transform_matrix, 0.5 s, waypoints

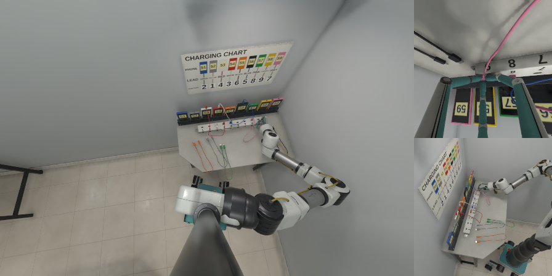R 646 -290 46, 77 3 -63, 28 88 39, 8, tips 0 -11 198, 10 7 199, -6 3 199. Base. Camera 36 1 1080, 35 8 -93, 20 -98 -1
matrix: -0.566 0.283 0.774 0.646 0.479 0.877 0.030 -0.290 -0.671 0.388 -0.632 0.046; gripper: 0.008; thumb: 0.000 -0.011 0.198; index: 0.010 0.007 0.199; middle: -0.006 0.003 0.199
base: 0.000 0.000 0.000

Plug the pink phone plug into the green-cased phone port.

matrix: -0.578 0.290 0.762 0.633 0.478 0.878 0.028 -0.290 -0.661 0.380 -0.646 0.048; gripper: 0.011; thumb: 0.000 -0.014 0.199; index: 0.011 0.007 0.199; middle: -0.007 0.003 0.199
